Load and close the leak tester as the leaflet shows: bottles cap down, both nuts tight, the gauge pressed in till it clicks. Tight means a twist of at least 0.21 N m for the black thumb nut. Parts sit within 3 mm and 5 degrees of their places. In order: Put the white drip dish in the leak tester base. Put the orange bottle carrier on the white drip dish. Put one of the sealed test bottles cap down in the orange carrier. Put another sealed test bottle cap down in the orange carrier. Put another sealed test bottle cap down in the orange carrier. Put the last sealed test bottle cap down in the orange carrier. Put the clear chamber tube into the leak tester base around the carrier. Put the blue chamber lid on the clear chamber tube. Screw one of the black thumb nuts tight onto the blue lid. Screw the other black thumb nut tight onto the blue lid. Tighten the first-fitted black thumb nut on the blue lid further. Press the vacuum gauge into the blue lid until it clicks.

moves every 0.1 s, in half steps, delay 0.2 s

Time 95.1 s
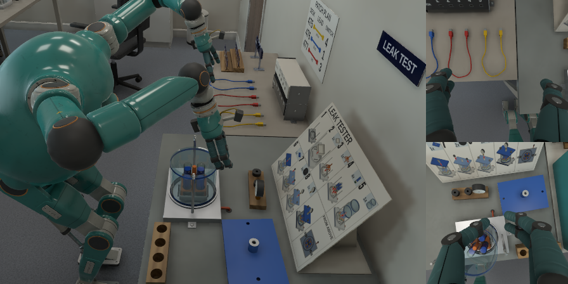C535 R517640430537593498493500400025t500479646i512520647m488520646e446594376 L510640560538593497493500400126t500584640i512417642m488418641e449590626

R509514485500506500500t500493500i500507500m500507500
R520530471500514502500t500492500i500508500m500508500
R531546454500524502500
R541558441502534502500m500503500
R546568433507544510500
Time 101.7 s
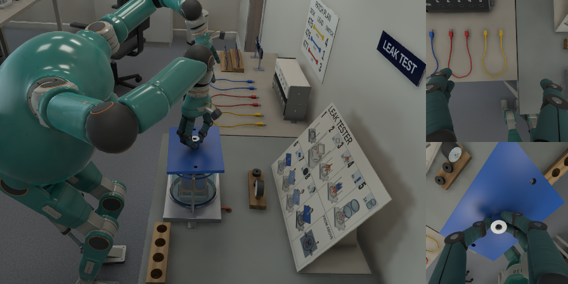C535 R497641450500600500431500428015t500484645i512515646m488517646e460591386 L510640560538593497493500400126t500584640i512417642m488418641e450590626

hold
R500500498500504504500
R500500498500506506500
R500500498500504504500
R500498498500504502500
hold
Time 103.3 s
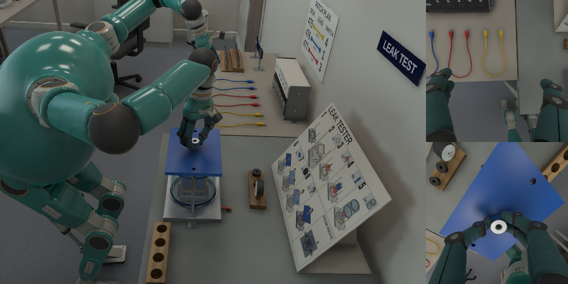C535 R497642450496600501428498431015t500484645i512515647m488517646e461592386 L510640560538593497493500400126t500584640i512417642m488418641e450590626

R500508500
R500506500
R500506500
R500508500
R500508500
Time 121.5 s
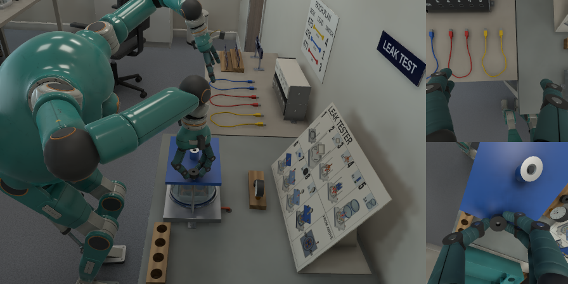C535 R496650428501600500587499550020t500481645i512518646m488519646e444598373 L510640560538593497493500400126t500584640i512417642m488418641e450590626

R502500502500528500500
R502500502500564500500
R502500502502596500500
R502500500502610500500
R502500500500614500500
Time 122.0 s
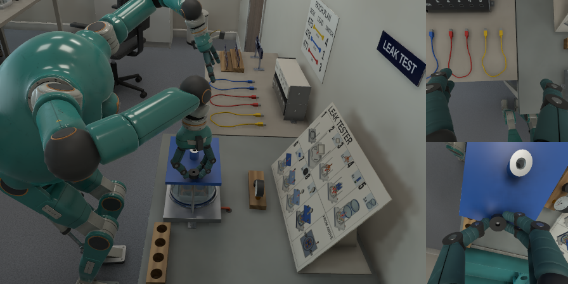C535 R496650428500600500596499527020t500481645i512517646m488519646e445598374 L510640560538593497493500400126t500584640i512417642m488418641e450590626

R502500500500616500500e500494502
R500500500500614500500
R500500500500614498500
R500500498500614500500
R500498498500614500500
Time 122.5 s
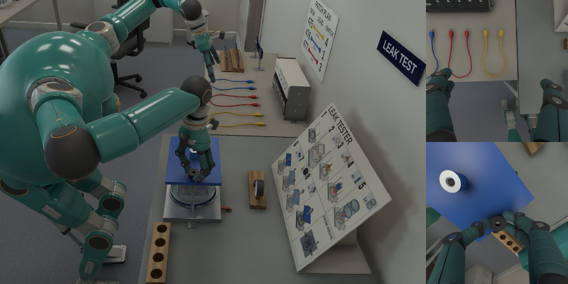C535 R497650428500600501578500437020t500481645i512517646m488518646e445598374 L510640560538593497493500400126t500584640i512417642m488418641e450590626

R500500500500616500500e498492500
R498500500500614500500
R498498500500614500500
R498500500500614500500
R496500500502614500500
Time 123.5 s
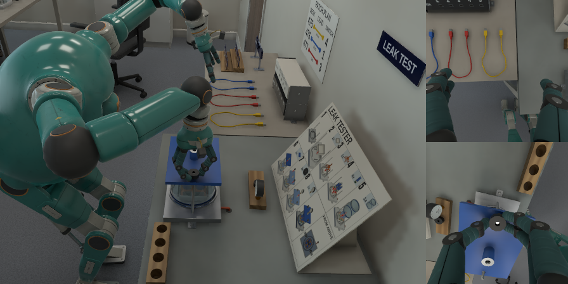C535 R497650427501600501404501471020t500480645i512517646m488518646e444596374 L510640560538593497493500400126t500584640i512417642m488418641e450590626

R498500502502616500500
R498498504500616500500
R498498504500614500500e502490504
R498498504502614500500t500516493m500490497
R500498504502614500500
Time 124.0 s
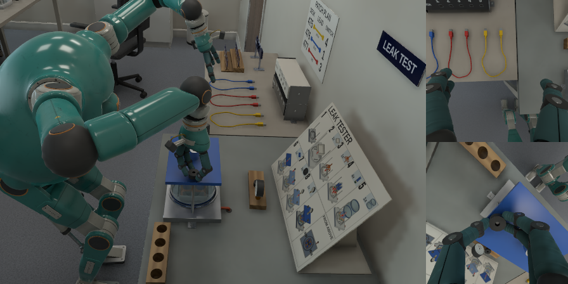C535 R497650427501600500438500579020t500480646i512517646m488518646e444596374 L510640560538593497493500400126t500584640i512417642m488418641e450590626

R500498502502614500500
R500498504500606500500
R500498504500566500500
hold
hold
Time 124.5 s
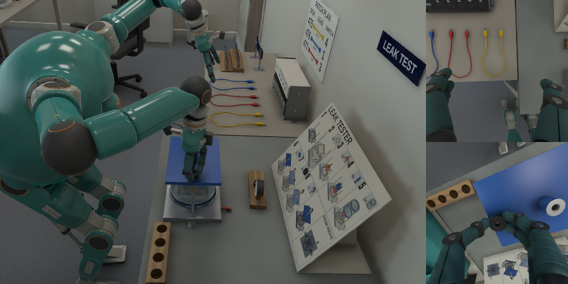C535 R497650427500600501538499593020t500480645i512517646m488518646e444595374 L510640560538593497493500400126t500584640i512417642m488418641e450590626

hold
R500500500500500500500
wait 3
R500498502t500510497i500494498m500494498
R502498502500496500500t500502500i500499500m500499500
R502498502500488500500t500499500i500501500m500501500
R500498502500476500500t500498500i500502500m500503500
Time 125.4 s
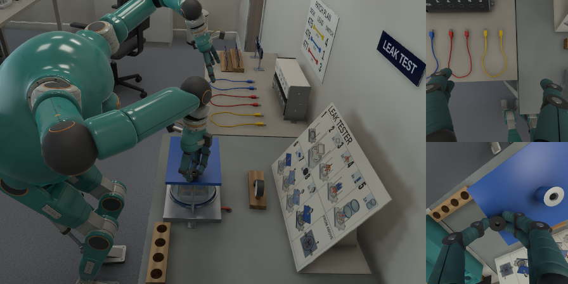C535 R497650427500600501547499588020t500480645i512517646m488518646e444595374 L510640560538593497493500400126t500584640i512417642m488418641e450590626

R500500502500438500500t500497499i500504500m500504500
R500500500500402500500t500496499i500507500m500506500
R500500500500386500500t500495499m500505500
R500500500498382500500t500497500
R500500500498380500500t500499500i500502500m500502500e500498500
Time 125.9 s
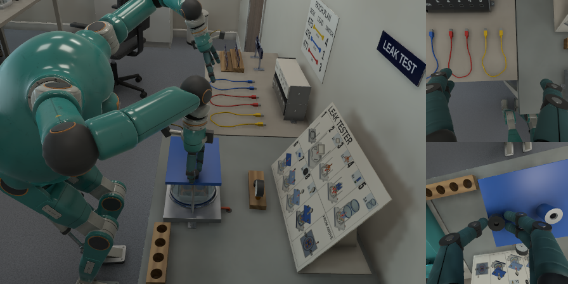C535 R497650428501600501503499600030t500475645i512521646m488522647e444596374 L510640560538593497493500400126t500584640i512417642m488418641e450590626

R500500498500382500500
R500500498500382500500i500501500
R500500500500384500500
R500500502498380500500
R500500500498382500500
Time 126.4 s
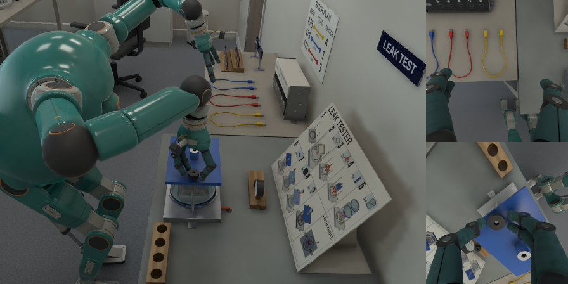C535 R497650428501600501412500547036t500472645i512526647m488526647e444596374 L510640560538593497493500400126t500584640i512417642m488418641e450590626

R500500500500384500500e498498500
R500500500500382500500
R500500500498380500500
R500500500498380500500
R500500500500382502500
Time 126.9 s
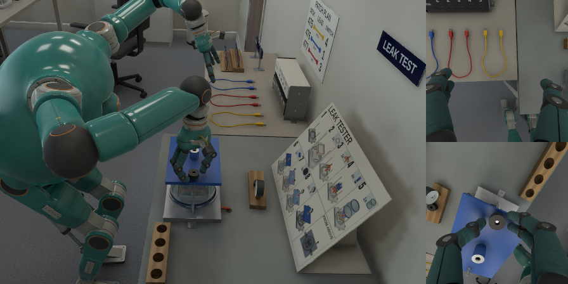C535 R497650428501600501419501441036t500472645i512526647m488526647e444597374 L510640560538593497493500400126t500584640i512417642m488418641e450590626

R500500500500382502500e500498500
R500500500500382500500
R500500500500382500500
R500502500500382500500
R500500500500382500500
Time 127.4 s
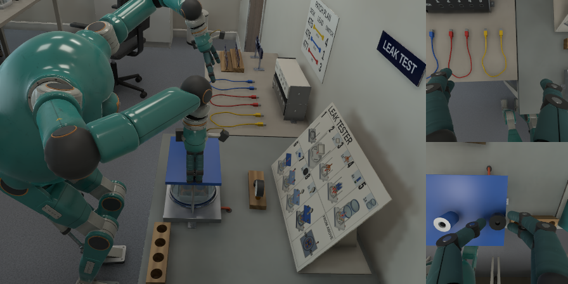C535 R497650428500600501519501402036t500472645i512526647m488526647e445598374 L510640560538593497493500400126t500584640i512417642m488418641e450590626

R500500500498382500500e500498500
R500500500498384500500
R500498500500382500500
R500500500500382500500
R500502498500382500500
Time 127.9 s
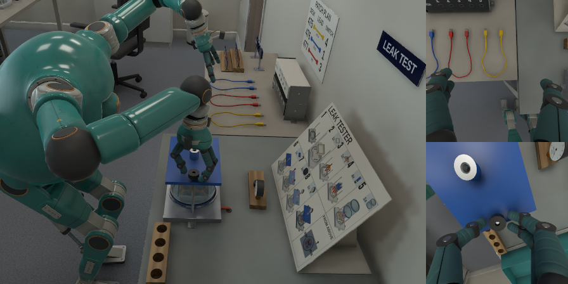C535 R497650428501600500593500463036t500472645i512526647m488526647e445598374 L510640560538593497493500400126t500584640i512417642m488418641e450590626

R500500500498390500500
R500500500498432500500e500498500
R500500500
hold
hold
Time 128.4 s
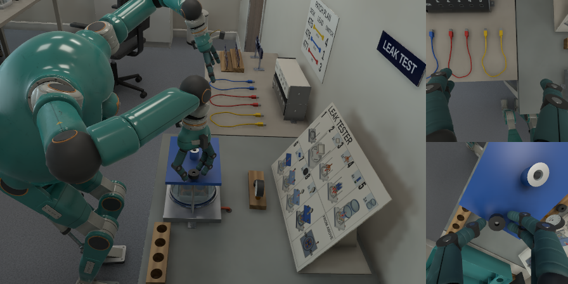C535 R497650428501600500577499564036t500472645i512526647m488526647e445599373 L510640560538593497493500400126t500584640i512417642m488418641e450590626

R500498500t500503500i500496500m500496500
Rt500510500i500495500m500495500
R502498500500502500500t500504500i500495500m500495500
R502498500500506500500t500504500i500495500m500495500
R500500500500512500500t500499500i500495500m500495500
R500500500500522500500t500505499i500498499m500498499
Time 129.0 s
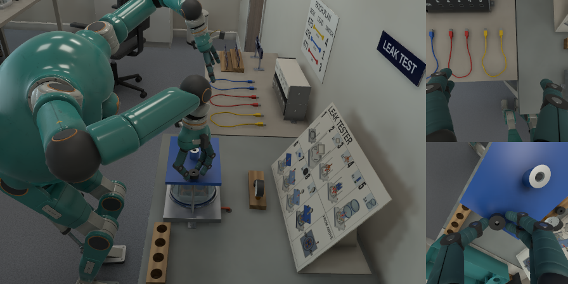C535 R497650428501600500576499565027t500478645i512522647m488522647e445599374 L510640560538593497493500400126t500584640i512417642m488418641e450590626

R500500500502560500500t500510497i500495498m500495498
R500500500502598500500t500516494i500492496m500491496
R500500502500614500500t500516494i500491497m500491497
R502500502500618500500t500516494i500490497m500489497e500492502
R502498500500616498500
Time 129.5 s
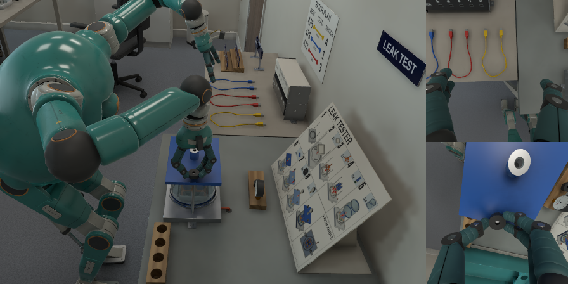C535 R497650427501600501597499525021t500480645i512518646m488518646e445599373 L510640560538593497493500400126t500584640i512417642m488418641e450590626

R502498500500618498500m500490497
R502500500502620500500
R500498500502620500500
R500498500500618500500
R500500500500618500500e498494500
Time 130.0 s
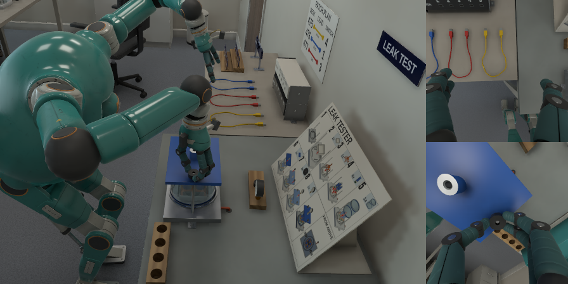C535 R497650428500600501565500424020t500480645i512517646m488518646e445598374 L510640560538593497493500400126t500584640i512417642m488418641e450590626

R500498500500620498500
R500498500500618498500
R500498500502618500500
R500498500502618500500e498494500
R500498500500618500500
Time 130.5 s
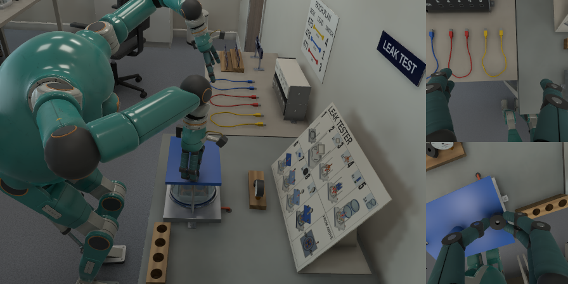C535 R497650428501600500460501408020t500480645i512518646m488518646e445598374 L510640560538593497493500400126t500584640i512417642m488418641e450590626

R498498500500618500500
R498498500500618500500
R498498500500618500500
R498498500502618498500e496490502
R498498500502618498500
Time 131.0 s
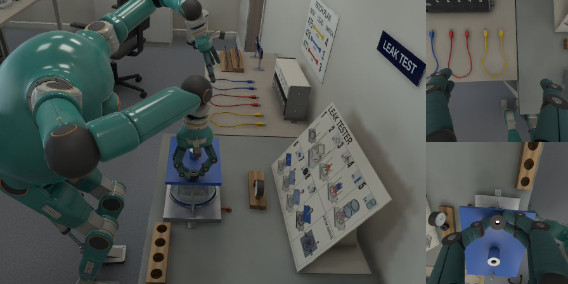C535 R497650428500600501401501485020t500480645i512518646m488518646e445597374 L510640560538593497493500400126t500584640i512417642m488418641e450590626

R498498502500618500500
R498498502500618500500
R498498502500618500500
R498498502502620500500
R500498502502618500500
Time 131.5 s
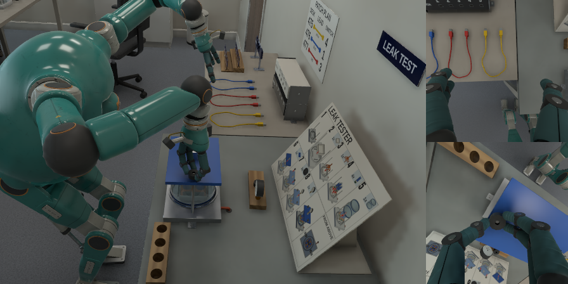C535 R497650427501600500443500582020t500480645i512517646m488517646e444596374 L510640560538593497493500400126t500584640i512417642m488418641e450590626

R500498502500610500500e500492502
R500498502500570500500
hold
R500498502
R500498502500500500500
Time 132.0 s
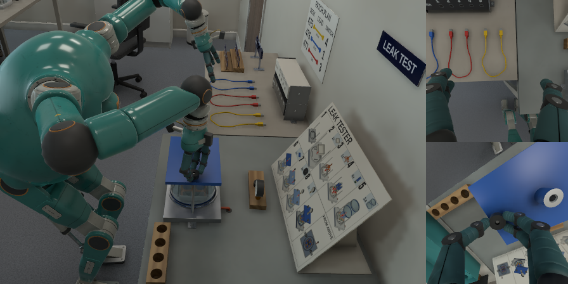C535 R497650427500600501546499589020t500480645i512517646m488518646e444595374 L510640560538593497493500400126t500584640i512417642m488418641e449590626

hold
Rt500512496i500493498m500492498
Rt500504499i500497499m500497499
R500498502500496500500t500499500i500501500m500501500
R500498502500488500500t500498500i500502500m500502500
R500498502500474500500t500497500i500504500m500504500
R500500500500438500500t500497500i500505500m500505500
